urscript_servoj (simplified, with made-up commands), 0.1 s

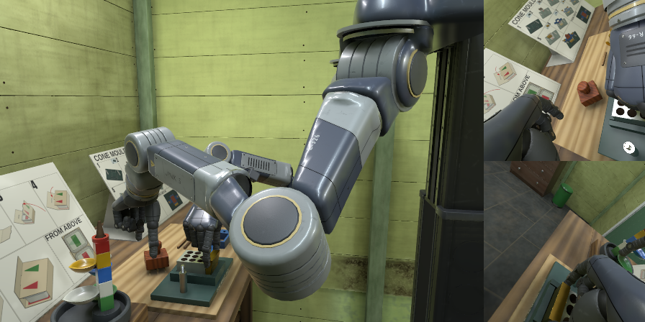R joints -11 22 -17 87 39 -89 -56, 397 54 76, -3 0 -100, 0 100 0, 33, tips 16 14 124, 14 78 125, 6 45 63, -10 43 56, -22 42 51. L joints 55 53 -81 96 61 -65 -12, 505 152 141, 0 0 -100, -71 71 0, 56, tips 15 2 124, 15 -95 125, 6 -44 74, -10 -41 66, -21 -39 60. Torso joints 659. Base. Camera 166 764 427, 21 -96 -18, -98 -22 -1
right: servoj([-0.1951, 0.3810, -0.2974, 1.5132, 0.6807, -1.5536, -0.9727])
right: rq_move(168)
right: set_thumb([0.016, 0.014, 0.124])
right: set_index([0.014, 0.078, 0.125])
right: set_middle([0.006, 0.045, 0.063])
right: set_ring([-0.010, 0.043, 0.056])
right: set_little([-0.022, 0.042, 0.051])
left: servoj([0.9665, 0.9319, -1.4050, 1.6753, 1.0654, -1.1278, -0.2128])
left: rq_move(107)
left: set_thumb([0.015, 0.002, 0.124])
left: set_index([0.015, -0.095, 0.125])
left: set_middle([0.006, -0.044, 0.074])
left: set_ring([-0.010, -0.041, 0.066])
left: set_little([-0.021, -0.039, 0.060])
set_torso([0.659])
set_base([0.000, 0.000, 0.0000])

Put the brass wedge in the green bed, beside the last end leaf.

right: servoj([-0.1948, 0.3760, -0.2979, 1.4878, 0.6777, -1.5332, -0.9889])
right: rq_move(208)
right: set_thumb([0.018, 0.058, 0.110])
right: set_index([0.021, 0.034, 0.109])
right: set_middle([0.006, 0.044, 0.064])
right: set_ring([-0.010, 0.044, 0.055])
right: set_little([-0.021, 0.041, 0.051])
left: servoj([0.9649, 0.9333, -1.4036, 1.6727, 1.0674, -1.1279, -0.2138])
left: rq_move(106)
left: set_thumb([0.016, 0.002, 0.124])
left: set_index([0.015, -0.096, 0.125])
set_base([0.000, 0.000, -0.0001])
